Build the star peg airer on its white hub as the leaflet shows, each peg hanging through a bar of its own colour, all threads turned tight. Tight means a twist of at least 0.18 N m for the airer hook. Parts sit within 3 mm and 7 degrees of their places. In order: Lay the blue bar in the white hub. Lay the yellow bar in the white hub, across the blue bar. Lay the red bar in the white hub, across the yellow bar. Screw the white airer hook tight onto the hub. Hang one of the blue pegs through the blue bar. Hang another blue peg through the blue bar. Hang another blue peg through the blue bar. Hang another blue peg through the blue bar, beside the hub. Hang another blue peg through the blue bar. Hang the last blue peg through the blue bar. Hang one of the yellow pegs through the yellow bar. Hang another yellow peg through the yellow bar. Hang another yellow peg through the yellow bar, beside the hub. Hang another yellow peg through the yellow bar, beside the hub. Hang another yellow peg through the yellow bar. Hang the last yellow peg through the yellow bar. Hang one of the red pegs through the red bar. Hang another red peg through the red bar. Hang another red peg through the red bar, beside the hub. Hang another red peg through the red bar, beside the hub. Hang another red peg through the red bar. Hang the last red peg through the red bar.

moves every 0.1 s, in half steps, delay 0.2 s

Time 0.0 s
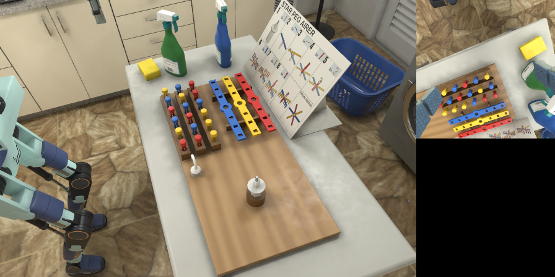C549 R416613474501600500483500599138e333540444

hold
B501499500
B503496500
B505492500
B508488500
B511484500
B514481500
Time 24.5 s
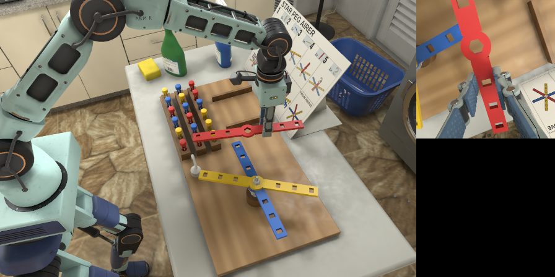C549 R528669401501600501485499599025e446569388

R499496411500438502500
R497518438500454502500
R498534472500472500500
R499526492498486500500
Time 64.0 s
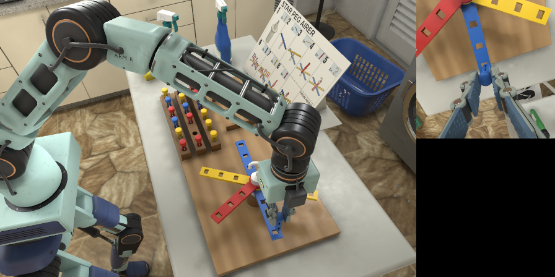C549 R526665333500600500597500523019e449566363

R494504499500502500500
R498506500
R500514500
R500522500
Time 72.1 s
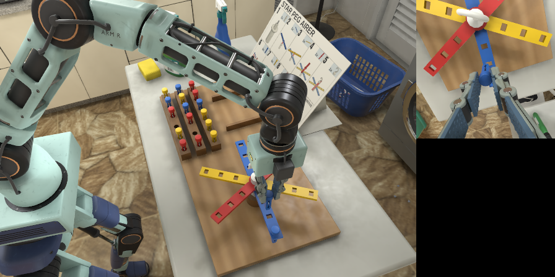C549 R523661344499600501598501522019e444562369

hold
hold
R500504500
R498510500
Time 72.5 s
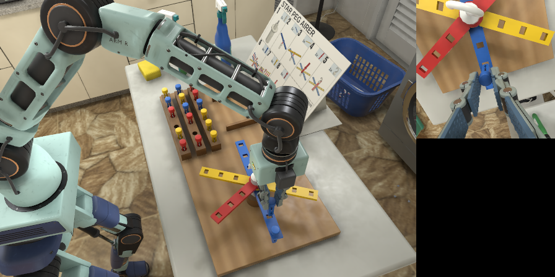C549 R524665343500600500598499522019e446564369

R498518500
R498524500
R500534500
R502542500
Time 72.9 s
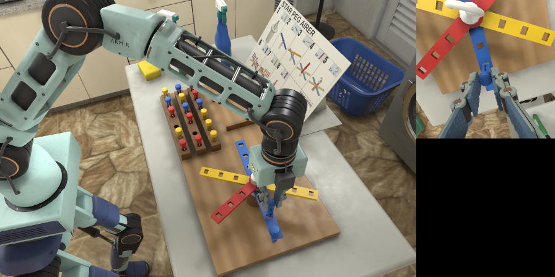C549 R523667343500600500598500522019e446564369

R500546500
R500542500
R500532502
R502520502
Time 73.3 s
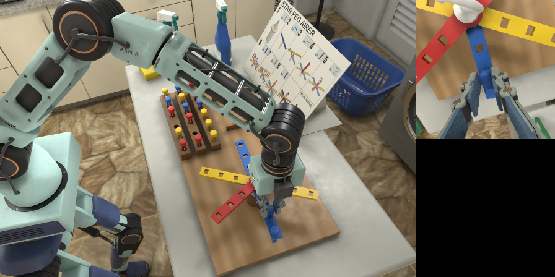C549 R524676343500600500598500522019e449567369

R500510500
hold
hold
R500500500500500500517
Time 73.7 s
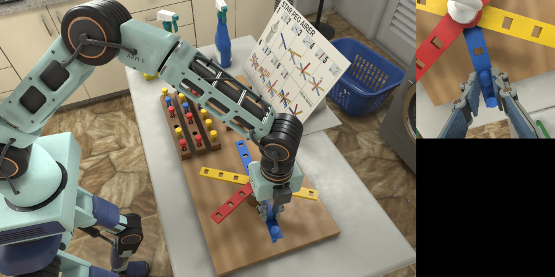C549 R524681343500600500598500522019e451569369

hold
hold
hold
R500494500
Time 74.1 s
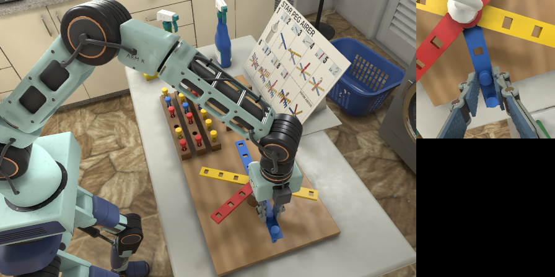C549 R524681343500600500598499522028e451569369

R498468500
R490438503
R466428515
R439440527498498500500
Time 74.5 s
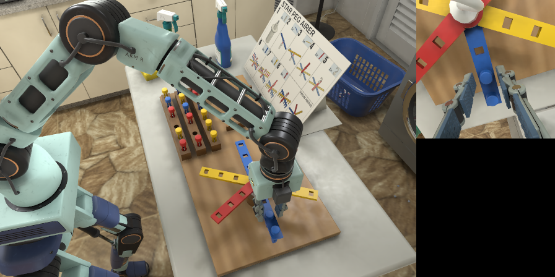C549 R523678343500600500598500522036e450568369

R421466538
R416488545500498502500
R422502562
R434506576
